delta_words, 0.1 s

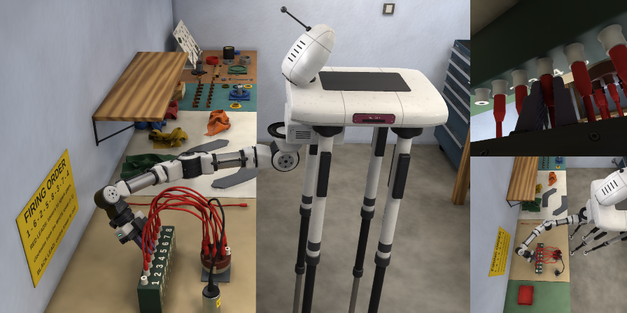R -282 1055 1253, 59 77 -24, 38 0 93, 13. Base. Camera 1202, 0 49 87, 100 0 0

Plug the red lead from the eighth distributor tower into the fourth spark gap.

R down 2 tipaway 0 open 15 B500500500
